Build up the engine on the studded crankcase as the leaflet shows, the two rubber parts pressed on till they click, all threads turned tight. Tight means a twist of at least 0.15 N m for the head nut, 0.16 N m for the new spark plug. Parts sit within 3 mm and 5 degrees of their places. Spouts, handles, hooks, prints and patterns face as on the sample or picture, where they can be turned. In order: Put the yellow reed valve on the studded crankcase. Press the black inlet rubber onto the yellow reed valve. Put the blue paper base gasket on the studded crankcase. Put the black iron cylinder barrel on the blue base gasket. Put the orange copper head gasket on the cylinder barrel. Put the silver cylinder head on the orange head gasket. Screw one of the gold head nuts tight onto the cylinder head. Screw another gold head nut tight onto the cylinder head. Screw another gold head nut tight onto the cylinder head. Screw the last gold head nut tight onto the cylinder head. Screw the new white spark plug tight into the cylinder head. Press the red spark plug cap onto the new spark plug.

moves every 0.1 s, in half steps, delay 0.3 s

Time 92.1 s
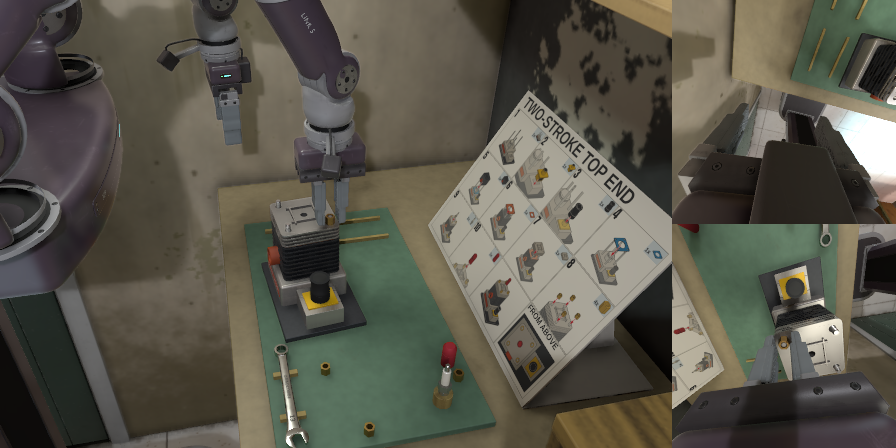C535 R501631434501600501405501469021e468519405 L454620486500600500528500404094e436496475

R499498498500388500500
R497498499500408500500
R497498499500434500486
R498498496500464500500
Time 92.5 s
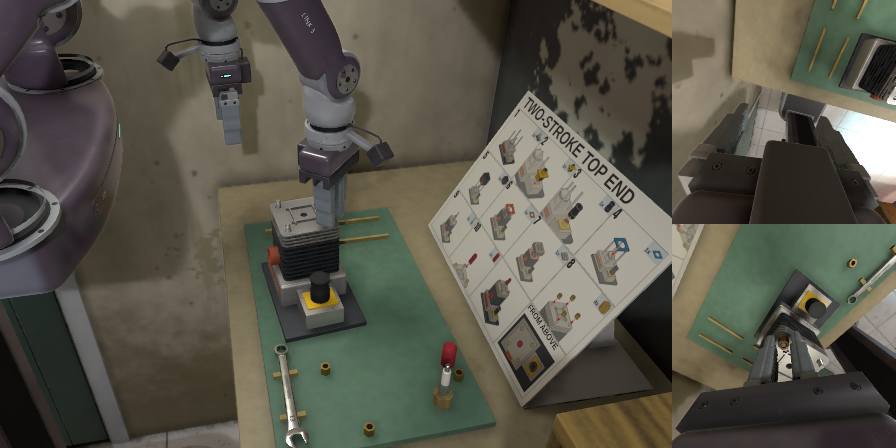C535 R501631434501600500461501408021e468519405 L454620486500600500528500404094e436496475

hold
hold
R498498496502506499500
R498498496502534499500
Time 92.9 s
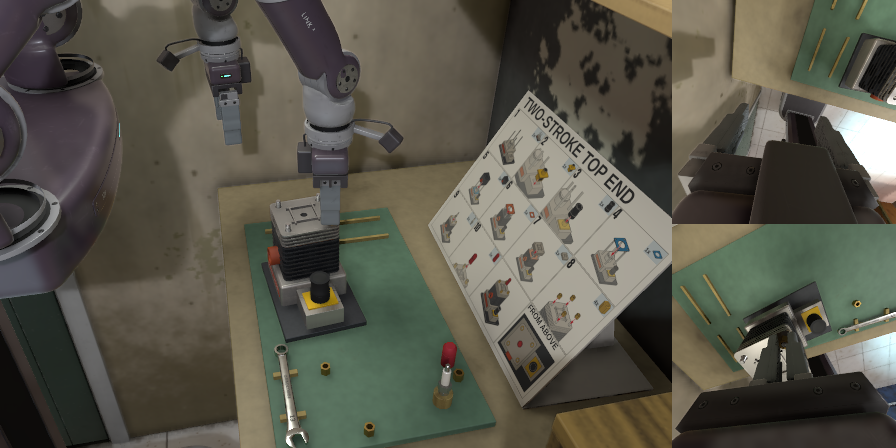C535 R501631434501600500502500400013e468519405 L454620487500600500528500404094e436496475

R498498496500568500500
R498498496500594500500
R498498496500606500500
R498498496499610498500
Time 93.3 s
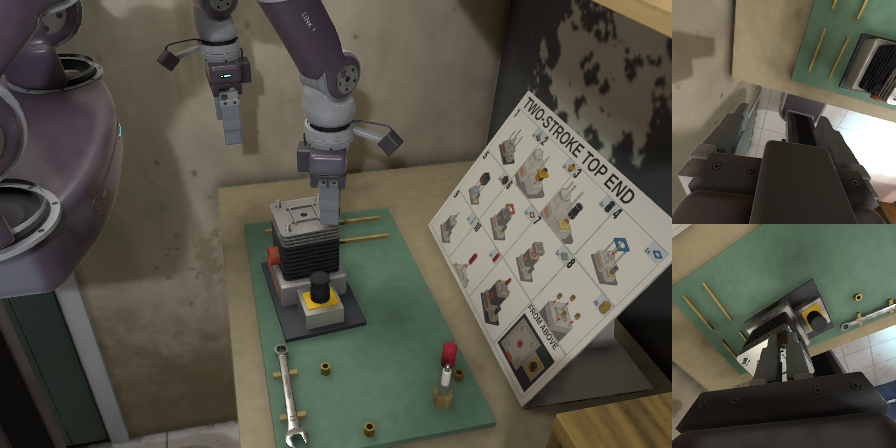C535 R501631434500600500485500401013e468519405 L454620487500600500528500404094e436496475

R498498496499612498500
R498498496499612498500
R498498496499610498500
R498498496499590498500
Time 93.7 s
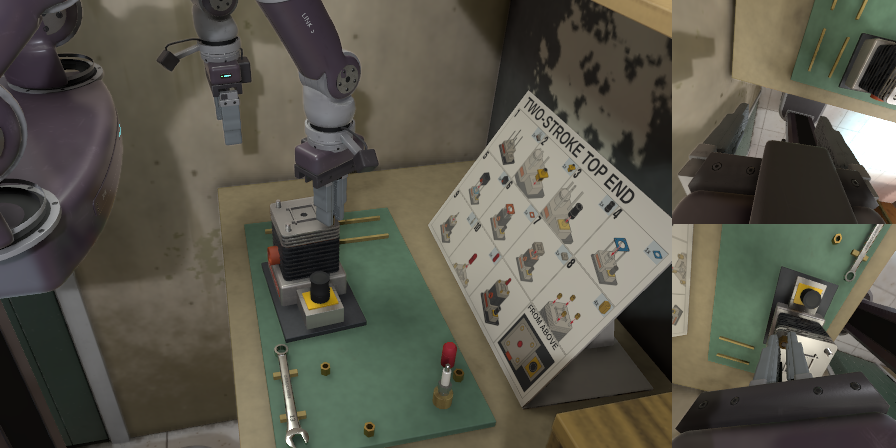C535 R501631434500600500421501439013e468519405 L454620487500600500528500404094e436496475

R498498496499566498500
R498498496499538498500
hold
hold
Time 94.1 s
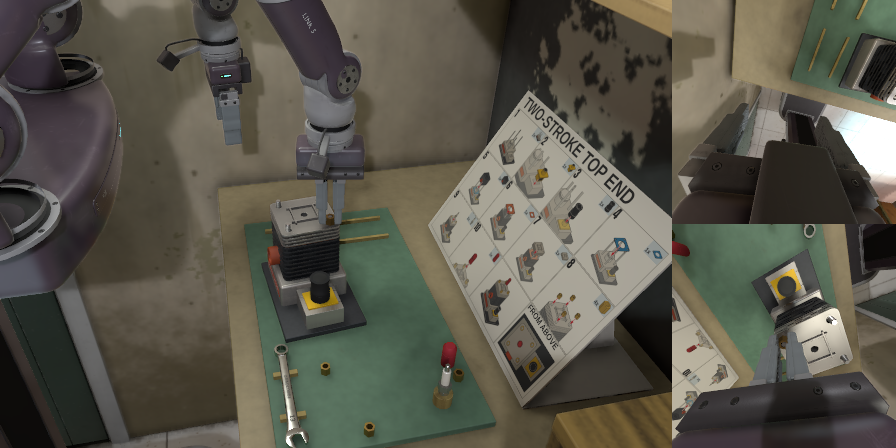C535 R501631434500600501400500505013e468519405 L454620487500600500528500404094e436496475

R498498496499530498500
R498498496499558498500
R498498496499562498500
R498498496499552498500
